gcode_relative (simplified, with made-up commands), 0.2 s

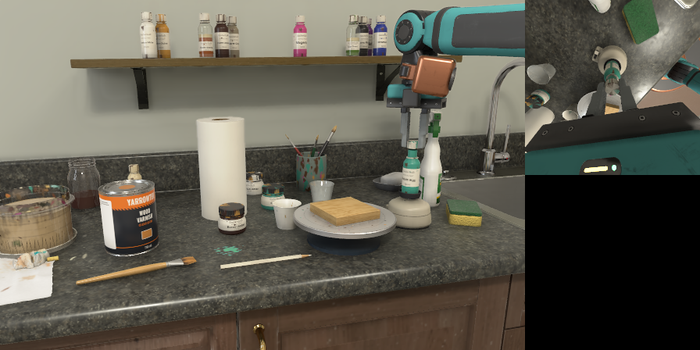R 565 35 184, 0 0 -100, -83 -56 0, 23. Camera -156 655 337, 91 -34 -24, -36 -93 -2

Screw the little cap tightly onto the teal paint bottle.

G91 G1 X-0.1 Y0.0 Z-5.0 A0.0 B0.0 C0.0 S0.0
